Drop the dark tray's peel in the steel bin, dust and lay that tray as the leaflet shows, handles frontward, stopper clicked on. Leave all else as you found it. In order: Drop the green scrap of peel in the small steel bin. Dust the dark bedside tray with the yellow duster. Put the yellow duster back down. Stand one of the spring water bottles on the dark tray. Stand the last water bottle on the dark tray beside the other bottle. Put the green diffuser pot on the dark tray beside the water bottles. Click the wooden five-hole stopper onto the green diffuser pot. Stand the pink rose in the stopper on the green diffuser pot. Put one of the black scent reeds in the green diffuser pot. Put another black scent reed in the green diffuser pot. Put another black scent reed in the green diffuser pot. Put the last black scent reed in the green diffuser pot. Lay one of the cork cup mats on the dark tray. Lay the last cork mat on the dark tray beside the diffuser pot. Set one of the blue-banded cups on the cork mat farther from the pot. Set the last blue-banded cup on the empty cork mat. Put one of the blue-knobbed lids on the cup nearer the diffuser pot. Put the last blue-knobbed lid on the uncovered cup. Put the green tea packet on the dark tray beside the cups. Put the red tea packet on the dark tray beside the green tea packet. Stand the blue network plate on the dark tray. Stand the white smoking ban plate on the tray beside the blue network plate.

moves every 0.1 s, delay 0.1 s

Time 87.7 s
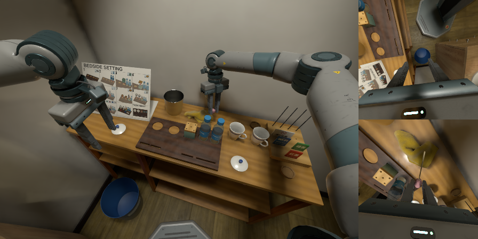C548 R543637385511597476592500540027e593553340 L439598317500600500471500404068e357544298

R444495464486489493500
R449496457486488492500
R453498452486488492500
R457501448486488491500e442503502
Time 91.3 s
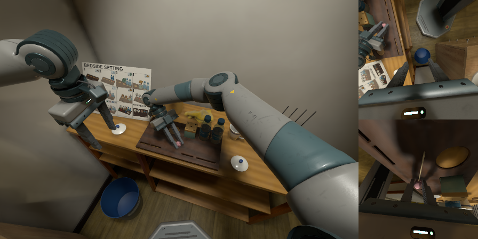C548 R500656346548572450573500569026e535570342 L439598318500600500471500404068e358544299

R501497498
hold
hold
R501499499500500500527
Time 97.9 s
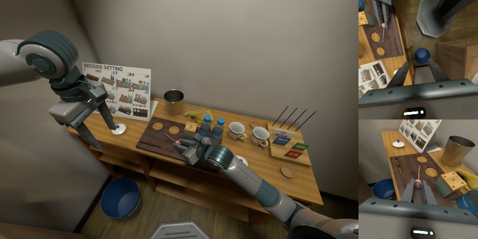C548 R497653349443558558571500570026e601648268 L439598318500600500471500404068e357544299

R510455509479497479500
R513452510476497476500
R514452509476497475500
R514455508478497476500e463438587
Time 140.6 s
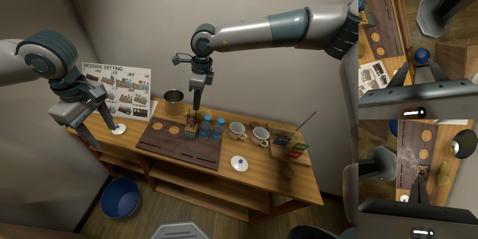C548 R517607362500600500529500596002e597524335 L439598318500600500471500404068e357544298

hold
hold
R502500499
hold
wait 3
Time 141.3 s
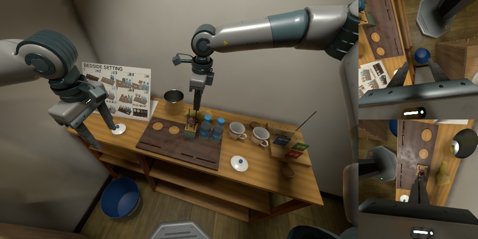C548 R518607362500600500529500596002e597525335 L439598318500600500471500404068e357544298

R501500499
R501502498
R501504498
R500506498
R500506499
R500506499
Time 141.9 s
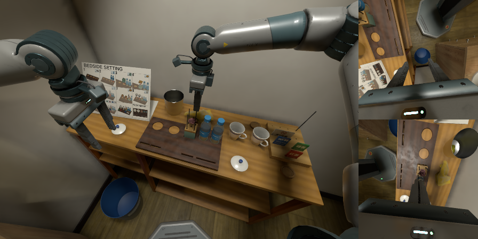C548 R518608362500600500529500596002e597525335 L439598318500600500471500404068e357544298

R501506499
R501506499
R501505499
hold
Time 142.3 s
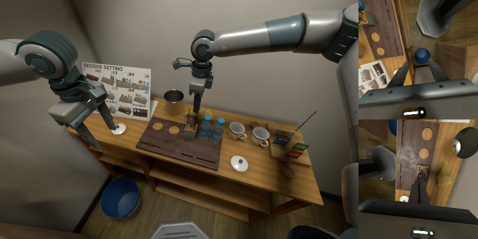C548 R518611362500600500529500596002e597527335 L439598318500600500471500404068e357544298

hold
hold
hold
hold
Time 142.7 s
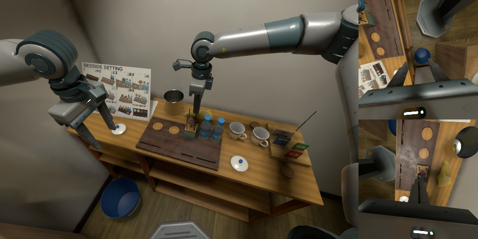C548 R518611362500600500529500596002e597527336 L439598318500600500471500404068e357544298

hold
R500508498
R500517498e496507503
R500526498
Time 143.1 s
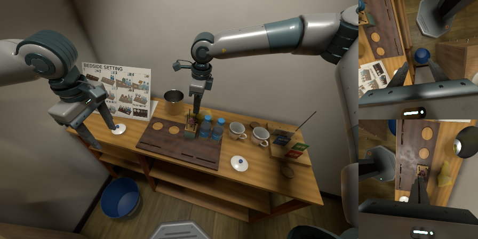C548 R518612362500600500529500596002e597527336 L439598318500600500471500404068e357544298

R501530499
R501528499
R501523499
hold
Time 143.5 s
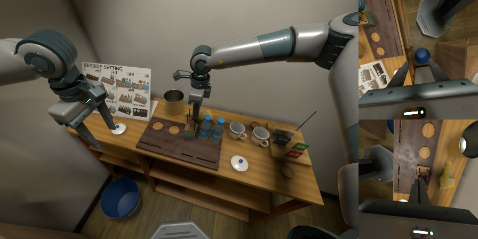C548 R518622362500600500529500596002e596531337 L439598318500600500471500404068e358543298

R501506499
hold
hold
hold
R500499499500500500513
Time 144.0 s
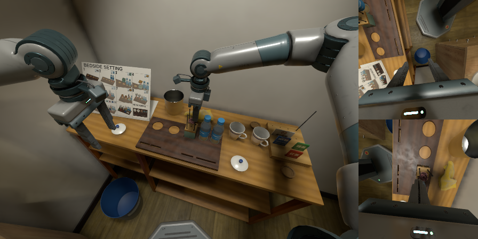C548 R518625362500600500529500596002e596534337 L439598318500600500471500404068e357543298

hold
hold
hold
hold
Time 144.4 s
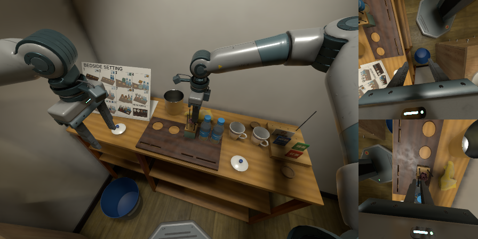C548 R518625362500600500529500596015e596534338 L439598318500600500471500404068e357543298

hold
hold
R501489499501500500507
R503477499
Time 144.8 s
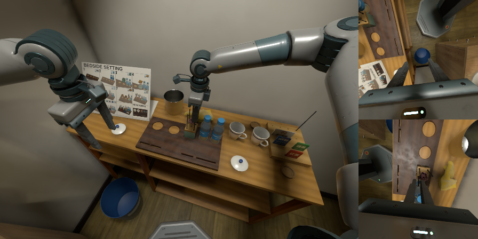C548 R518625362500600500529500596015e596534338 L439598318500600500471500404068e357543298

R514466499
R527462500500500500500
R544469501
R557479503e545493476
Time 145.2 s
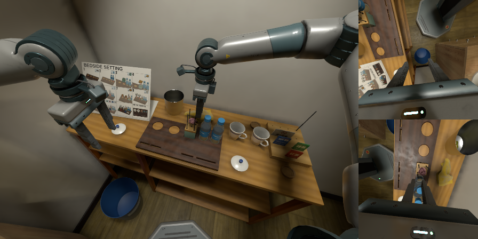C548 R521616362500600501529499596022e600529335 L439598318500600500471500404068e358543298

R566489503e549500473
R568494503e548502471
R569497502
R568498502
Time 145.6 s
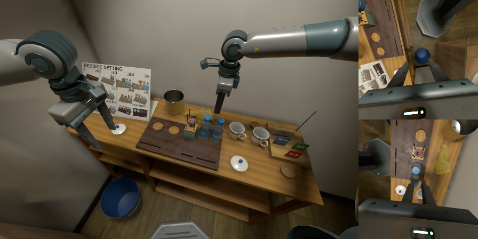C548 R541611363500600500529500596022e616528326 L439598318500600500471500404068e357544298

R568499502
R568500503
R569501503e536510467
R569501503e533509467
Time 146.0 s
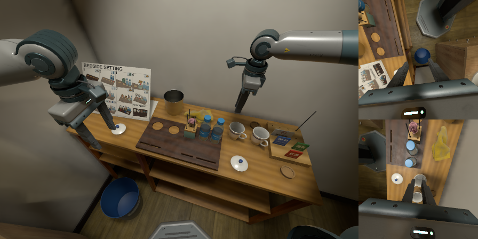C548 R566611365500600500529500596022e632531314 L439598318500600500471500404068e357544298

R568501503e530510468
R568502503e527510469
R568502503
R568502503
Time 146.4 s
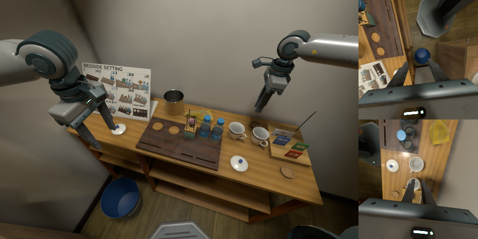C548 R589612366500600500529500596022e643535303 L439598318500600500471500404068e357544298

R567502503
R568502502
R568502502
R568502502e511507482
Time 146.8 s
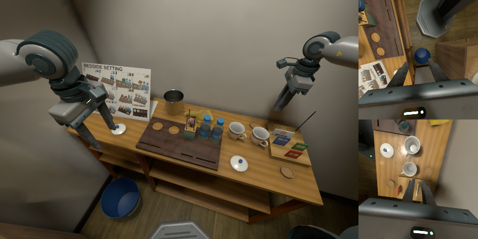C548 R609612367500600500529500596022e650539293 L439598318500600500471500404068e357544298

R567502503e508504486
R567502503
R567501503
R567502502
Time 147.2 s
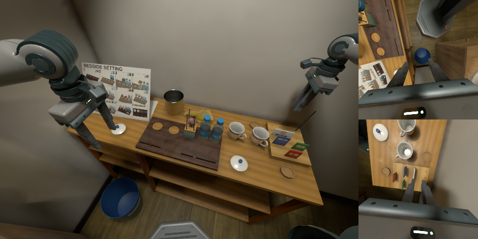C548 R635614369500600500529500596022e654541286 L439598318500600500471500404068e357544298

R566502502
R563501503
R553500503
R540500502
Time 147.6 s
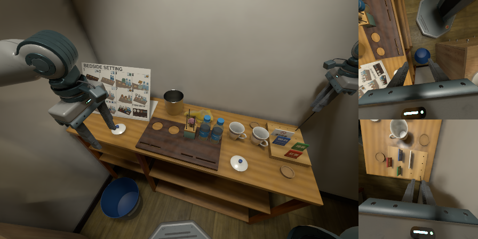C548 R657615370499600500529500596022e655543285 L439598318500600500471500404068e357544298

R523500500
R510499500
hold
hold
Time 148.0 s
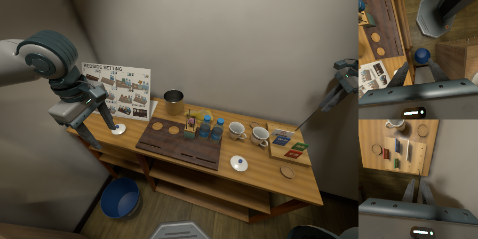C548 R665615370500600500529500596022e654544286 L439598318500600500471500404068e357544298

hold
hold
hold
R497498499
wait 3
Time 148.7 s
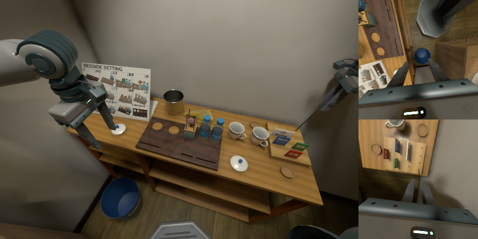C548 R665615371500600500529500596022e654544286 L439598318500600500471500404068e357544298

hold
R497504503499500502500e494498511
R495511506499500504500e492500516
R494521506498500505500
R495528503498500504500
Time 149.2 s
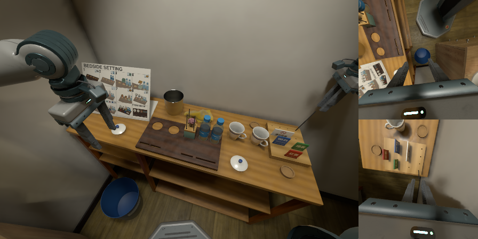C548 R664616372498600499529501596022e653543288 L439598318500600500471500404068e357544299

R496528500
R498522498500500501500
R498512498
hold
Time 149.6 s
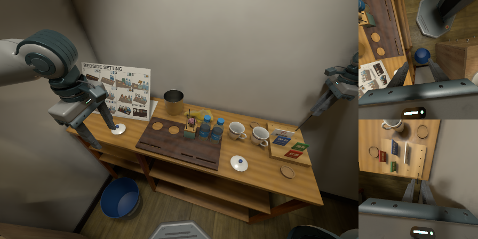C548 R663626373495600497529504596022e652546291 L439598318500600500471500404068e357544298

hold
hold
hold
R499499499500500500478
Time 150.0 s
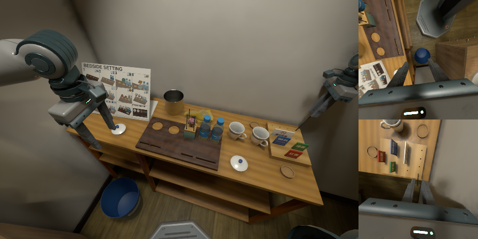C548 R663627373495600498529504596022e652547291 L439598318500600500471500404068e357544298

hold
hold
hold
R499493499
R500483499
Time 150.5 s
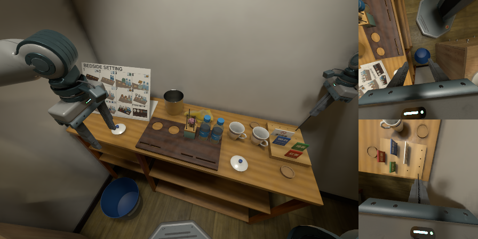C548 R663627373495600498529504596002e652547291 L439598318500600500471500404068e357544298

R499467499
R496453499
R484448499
R466453500
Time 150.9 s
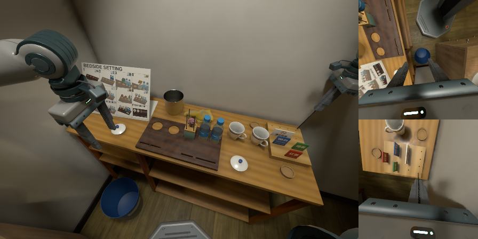C548 R663619373494600498529504596002e652544290 L439598318500600500471500404068e357544298

R450465500e497484501
R439475501500500499500
R435482501
R433487501
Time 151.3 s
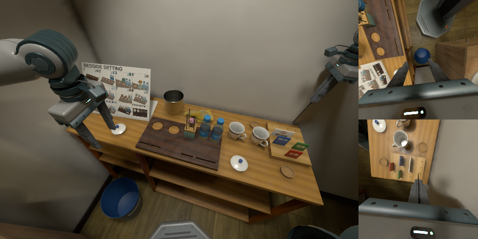C548 R647605374496600498529503596002e652539289 L439598318500600500471500404068e357544298

R432490501
R431492502e488489517
R431494502500500500500
R431493502
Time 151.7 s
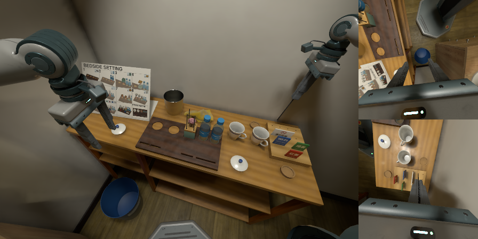C548 R624602374496600498529503596002e650536293 L439598318500600500471500404068e357544298

R432494501501500500500
R432494501501500500500
R432494501
R432493501e473486530
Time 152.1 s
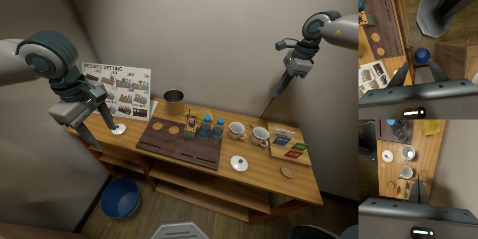C548 R602601375497600499530502596002e645533300 L439598318500600500471500404068e357544298

R432493501500500500500
R433493501
R433493501501500499500
R433494501
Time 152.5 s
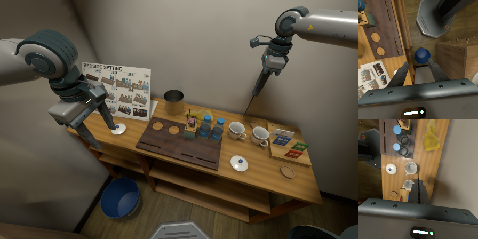C548 R579599376498600499530502596002e636528309 L439598318500600500471500404068e357544298

R432494500e460488532
R432494500e457486531
R432494498
R433494496
